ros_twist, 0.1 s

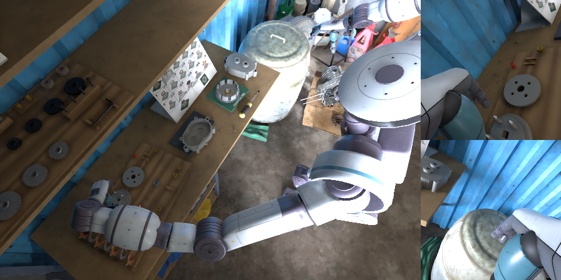R 300 -653 151, 0 0 -100, 94 -35 0, 119, tips 21 -14 152, 30 130 154, 6 130 155. L 885 553 100, 0 -1 -100, -72 70 -1, 50, tips 21 -10 153, 21 -106 155, 9 -54 93. Base. Camera 327 560 1185, 23 -37 -90, -89 -45 -5

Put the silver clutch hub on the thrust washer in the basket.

right_twist: {linear: {x: 0.000, y: 0.000, z: 0.000}, angular: {x: 0.00, y: 0.00, z: 0.00}}
right_gripper: {position: 0.119}
right_thumb: {thumb_x: 0.000, thumb_y: 0.000, thumb_z: 0.000}
right_index: {index_x: 0.000, index_y: 0.000, index_z: 0.000}
right_middle: {middle_x: 0.000, middle_y: 0.000, middle_z: 0.000}
left_twist: {linear: {x: 0.000, y: 0.001, z: -0.034}, angular: {x: 0.00, y: 0.00, z: 0.00}}
left_gripper: {position: 0.050}
left_thumb: {thumb_x: 0.000, thumb_y: 0.000, thumb_z: 0.000}
left_index: {index_x: 0.000, index_y: 0.000, index_z: 0.000}
left_middle: {middle_x: 0.000, middle_y: 0.000, middle_z: 0.000}
cmd_vel: {linear: {x: 0.000, y: 0.000}, angular: {z: 0.00}}
